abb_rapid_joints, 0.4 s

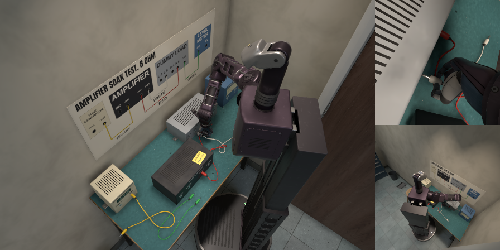R joints 53 62 -120 107 40 -47 -151, 280 -279 39, 41 36 -84, -59 -60 -54, 3, tips 13 28 90, 16 48 92, 5 38 52, -9 36 47, -18 35 43. Torso joints 872. Base. Camera 179 592 1234, 12 -61 -78, -98 -18 -2
MoveAbsJ [52.8,61.6,-120.1,106.7,39.6,-46.7,-150.6], vmax, fine, tool0;
g_MoveTo 2.6;
Set_thumb [12.8,27.9,89.6];
Set_index [16.2,48.4,91.6];
Set_middle [5.1,37.8,52.5];
Set_ring [-8.7,36.3,47.2];
Set_little [-18.4,35.5,42.5];
Set_torso [871.8];
Set_base [0.0,0.0,0.0];

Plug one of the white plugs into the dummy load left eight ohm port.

MoveAbsJ [54.4,61.3,-120.3,104.2,43.1,-45.3,-154.0], vmax, fine, tool0;
g_MoveTo 0.0;
Set_thumb [17.8,47.9,77.6];
Set_index [20.2,28.3,76.5];
Set_middle [5.1,37.8,52.4];
Set_ring [-8.9,35.6,47.1];
Set_little [-18.1,35.5,42.4];
